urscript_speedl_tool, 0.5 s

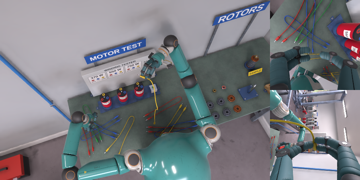R -5 901 490, -59 10 -80, -5 -100 -8, 4, tips 0 -12 130, 12 7 131, -12 11 131. L -341 1353 409, 15 98 16, 44 -21 87, 22, tips 0 20 130, 12 -19 130, -12 -19 130. Base. Camera 1548, -5 90 43, 100 5 0

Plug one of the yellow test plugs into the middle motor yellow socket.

speedl(in_tool([0.011, -0.009, -0.045, 0.00, 0.00, 0.00]), a=5) # right
rq_move(255) # right
set_thumb([0.000, 0.000, 0.000]) # right
set_index([0.000, 0.000, 0.000]) # right
set_middle([0.000, 0.000, 0.000]) # right
speedl(in_tool([0.000, 0.000, 0.000, 0.00, 0.00, 0.00]), a=5) # left
rq_move(209) # left
set_thumb([0.000, 0.000, 0.000]) # left
set_index([0.000, 0.000, 0.000]) # left
set_middle([0.000, 0.000, 0.000]) # left
set_base([0.000, 0.000, 0.000])
